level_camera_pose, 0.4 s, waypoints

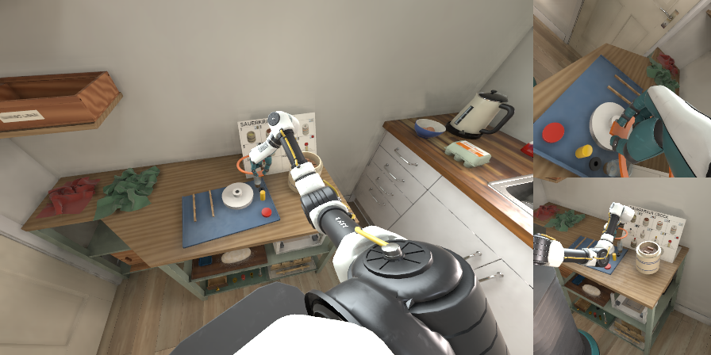R -27 533 532, -4 100 -1, -94 -4 -34, 7, tips 15 31 124, 15 61 125, 6 44 63, -10 42 56, -22 41 51. Base. Head -32 46. Camera 1535, 0 72 69, 100 0 0
R493633383496600499406496466007t500500500i500500500m500500500r500500500l500500500 B500500500 E500500

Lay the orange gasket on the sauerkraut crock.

R534628391497600499403497475000t503528489i505475489l501500500
